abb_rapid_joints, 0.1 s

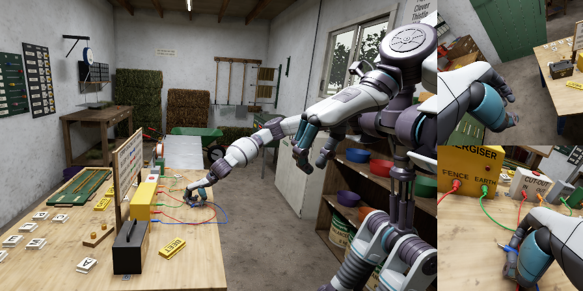R joints 65 60 -80 97 29 -52 93, 711 -381 -3, 9 17 -98, 87 -50 0, 0, tips 24 42 132, 27 70 134, 9 55 92. L joints 99 80 -58 141 79 -90 77, 475 291 488, 5 -18 -98, -96 -26 0, 23, tips 21 -36 153, 30 -80 155, 6 -80 154. Torso joints 545. Base. Camera 728 751 643, -11 -96 -26, -99 10 6
T_ROB_R: MoveAbsJ [64.8,60.1,-80.4,96.6,28.6,-52.4,92.7], vmax, fine, tool0;
T_ROB_R: g_MoveTo 0.0;
T_ROB_R: Set_thumb [24.0,42.3,131.5];
T_ROB_R: Set_index [27.4,69.8,133.7];
T_ROB_R: Set_middle [8.9,54.7,91.7];
T_ROB_L: MoveAbsJ [99.0,80.3,-57.8,140.7,78.6,-90.1,77.0], vmax, fine, tool0;
T_ROB_L: g_MoveTo 23.5;
T_ROB_L: Set_thumb [21.5,-36.1,153.2];
T_ROB_L: Set_index [29.7,-79.9,154.7];
T_ROB_L: Set_middle [6.0,-80.1,154.2];
Set_torso [544.9];
Set_base [0.0,0.0,0.0];

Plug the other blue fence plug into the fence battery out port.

T_ROB_R: MoveAbsJ [65.1,60.5,-80.2,97.3,29.2,-53.0,92.4], vmax, fine, tool0;
T_ROB_R: Set_thumb [28.0,66.9,118.1];
T_ROB_R: Set_index [32.3,47.3,119.0];
T_ROB_R: Set_middle [8.9,53.7,88.2];
T_ROB_L: MoveAbsJ [99.1,80.3,-57.8,140.7,78.7,-90.1,77.1], vmax, fine, tool0;
T_ROB_L: g_MoveTo 23.8;
T_ROB_L: Set_thumb [21.5,-35.6,153.2];
T_ROB_L: Set_index [29.6,-79.5,154.6];
T_ROB_L: Set_middle [6.0,-80.3,154.2];
Set_base [-0.1,0.0,0.0];
